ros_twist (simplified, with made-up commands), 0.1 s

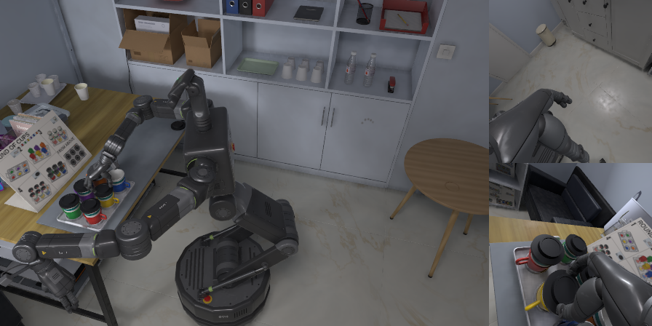R 505 -23 870, 0 0 -100, 94 34 0, 56, tips 14 9 124, 23 75 125, 6 84 126, -10 43 56, -22 42 51. L 494 553 941, 25 -9 -96, 83 -49 26, 93, tips 15 7 124, 24 -101 126, 6 -101 126, -10 -41 66, -22 -39 59. Base. Camera -85 1235 2094, -3 -75 -66, -100 5 -1

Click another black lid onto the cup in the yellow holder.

right_twist: {linear: {x: 0.010, y: 0.001, z: 0.067}, angular: {x: 0.00, y: 0.00, z: 0.00}}
right_gripper: {position: 0.041}
right_thumb: {thumb_x: 0.000, thumb_y: 0.000, thumb_z: 0.000}
right_index: {index_x: 0.000, index_y: 0.000, index_z: 0.000}
right_middle: {middle_x: 0.000, middle_y: 0.000, middle_z: 0.000}
right_ring: {ring_x: 0.000, ring_y: 0.000, ring_z: 0.000}
right_little: {little_x: 0.000, little_y: 0.000, little_z: 0.000}
left_twist: {linear: {x: 0.009, y: 0.001, z: -0.006}, angular: {x: 0.00, y: 0.00, z: 0.00}}
left_gripper: {position: 0.093}
left_thumb: {thumb_x: 0.000, thumb_y: 0.000, thumb_z: 0.000}
left_index: {index_x: 0.000, index_y: 0.000, index_z: 0.000}
left_middle: {middle_x: 0.000, middle_y: 0.000, middle_z: 0.000}
left_ring: {ring_x: 0.000, ring_y: 0.000, ring_z: 0.000}
left_little: {little_x: 0.000, little_y: 0.000, little_z: 0.000}
cmd_vel: {linear: {x: 0.000, y: 0.000}, angular: {z: 0.00}}
